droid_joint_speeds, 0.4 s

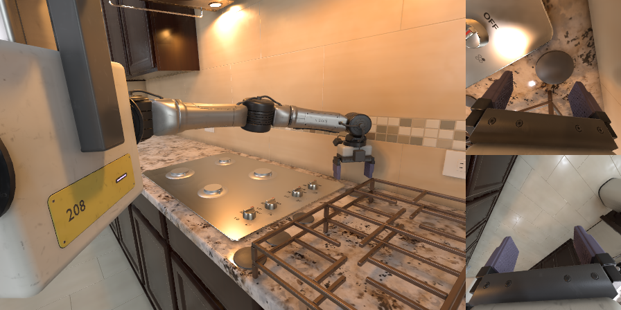R joints 52 99 -36 120 -76 101 -155, 323 -501 1180, 0 0 -100, 0 -100 0, 94. L joints 85 38 -98 39 -83 81 -89, 674 471 983, 0 -1 -100, 100 2 0, 94. Torso joints 378. Base. Camera 324 -352 1289, -7 96 -26, 100 6 -6

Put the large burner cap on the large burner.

[0.00, 0.00, 0.00, 0.00, 0.00, 0.00, 0.00, 0.00, -0.07, 0.01, 0.15, -0.11, 0.20, -0.04, 0.47, 0.00, 0.000, 0.000, 0.000, 0.000]
